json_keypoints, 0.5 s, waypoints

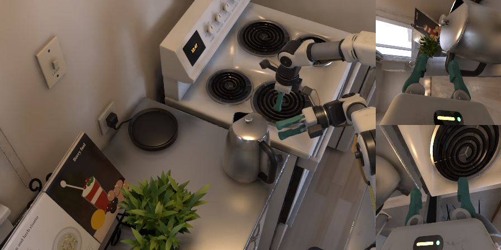R 483 -239 124, 0 0 -100, 0 -100 0, 72. L 422 -35 237, 75 60 -27, -18 -20 -96, 42. Camera 280 748 1290, 29 -52 -80, -89 -46 -2
{"right": {"points": [482.9, -238.7, 243.9, 482.7, -192.5, 123.9, 482.6, -284.5, 123.8]}, "left": {"points": [331.1, -107.4, 269.1, 416.1, -41.7, 207.2, 427.3, -29.3, 266.9]}}

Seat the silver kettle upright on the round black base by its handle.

{"right": {"points": [483.1, -238.6, 243.6, 482.8, -192.5, 123.6, 482.7, -284.5, 123.6]}, "left": {"points": [308.3, -98.3, 184.8, 405.1, -28.0, 152.5, 405.5, -27.4, 214.5]}}
